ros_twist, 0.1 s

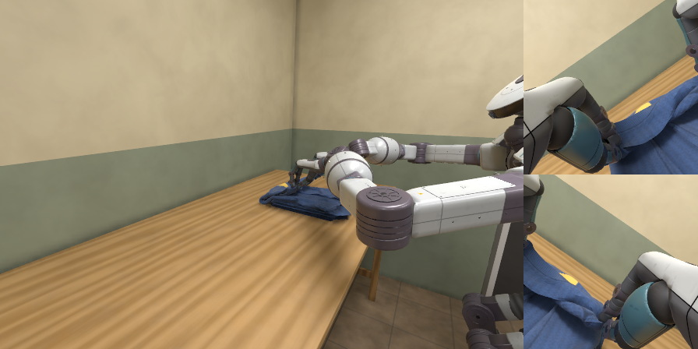R 885 -111 126, 45 6 -89, 88 12 46, 0, tips 19 46 153, 31 61 154, 6 56 152. L 882 85 124, 45 -5 -89, -88 12 -46, 0, tips 21 -47 154, 30 -66 155, 5 -65 155. Base. Camera 388 1115 454, 54 -80 -24, -83 -56 0

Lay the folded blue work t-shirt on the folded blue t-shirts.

right_twist: {linear: {x: 0.000, y: 0.000, z: 0.000}, angular: {x: 0.00, y: 0.00, z: 0.00}}
right_gripper: {position: 0.000}
right_thumb: {thumb_x: 0.000, thumb_y: 0.000, thumb_z: 0.000}
right_index: {index_x: 0.000, index_y: 0.000, index_z: 0.000}
right_middle: {middle_x: 0.000, middle_y: 0.000, middle_z: 0.000}
left_twist: {linear: {x: 0.000, y: 0.000, z: 0.000}, angular: {x: 0.00, y: 0.00, z: 0.00}}
left_gripper: {position: 0.000}
left_thumb: {thumb_x: 0.000, thumb_y: 0.000, thumb_z: 0.000}
left_index: {index_x: 0.000, index_y: 0.000, index_z: 0.000}
left_middle: {middle_x: 0.000, middle_y: 0.000, middle_z: 0.000}
cmd_vel: {linear: {x: -0.072, y: 0.000}, angular: {z: 0.00}}
